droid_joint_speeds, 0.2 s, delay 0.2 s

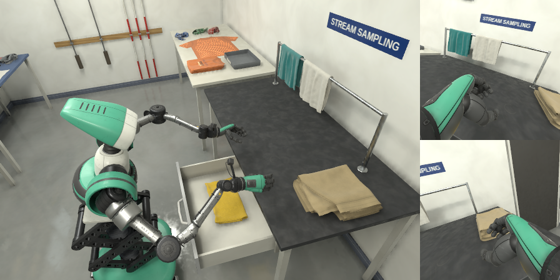R joints 61 42 -39 97 14 -45 100, 745 -193 935, 66 55 -52, 74 -61 29, 39, tips 15 20 124, 21 74 125, 4 74 126, -13 74 121, -27 76 109. L joints 95 44 -86 96 9 -50 136, 745 114 935, 67 -54 -52, -73 -62 -30, 38, tips 15 -20 124, 21 -73 125, 4 -73 125, -12 -74 122, -28 -76 109. Torso joints 142. Base. Camera 358 -959 1830, 15 77 -62, 97 -24 -7

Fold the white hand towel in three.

[-0.02, -0.10, 0.05, -0.09, -0.14, 0.05, 0.09, 0.60, 0.000, 0.000, 0.000, 0.000, 0.000, 0.000, 0.000, 0.000, 0.000, 0.000, 0.000, 0.000, 0.000, 0.000, 0.000, -0.05, -0.04, 0.04, -0.08, -0.10, 0.06, 0.09, 0.60, 0.000, 0.000, 0.000, 0.000, 0.000, 0.000, 0.000, 0.000, 0.000, 0.000, 0.000, 0.000, 0.000, 0.000, 0.000, 0.000, 0.000, 0.000, 0.00]
